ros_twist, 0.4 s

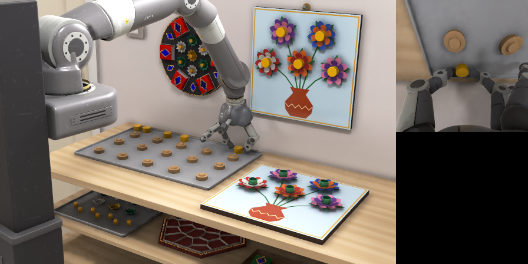R 797 72 833, 27 12 -95, -22 97 6, 40, tips 0 -33 176, 30 123 158, 0 30 178, -30 121 160. Base. Camera -680 -1134 1527, 69 65 -32, 69 -72 1

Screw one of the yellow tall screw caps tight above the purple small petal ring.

twist: {linear: {x: 0.000, y: 0.000, z: 0.000}, angular: {x: 0.00, y: 0.00, z: 0.00}}
gripper: {position: 0.026}
thumb: {thumb_x: 0.000, thumb_y: 0.015, thumb_z: 0.000}
index: {index_x: 0.000, index_y: 0.006, index_z: -0.004}
middle: {middle_x: 0.000, middle_y: -0.013, middle_z: 0.001}
ring: {ring_x: 0.000, ring_y: 0.006, ring_z: -0.006}
cmd_vel: {linear: {x: 0.000, y: 0.000}, angular: {z: 0.000}}
